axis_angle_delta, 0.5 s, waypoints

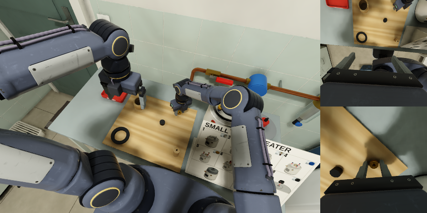R 546 87 22, 0 0 -100, 71 -71 0, 36. L 301 239 382, 0 0 -100, 0 -100 0, 110. Base. Head 20 56. Camera 40 26 810, 53 19 -83, 34 -94 0

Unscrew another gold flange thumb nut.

right position: 0.0 -0.5 8.8; rotation: 0.00 0.00 -1.00 30.8
left position: 0.0 0.0 0.0; rotation: 0.78 -0.62 -0.02 0.1
base: 0.0 0.0 0.0
head: -0.2 -0.1
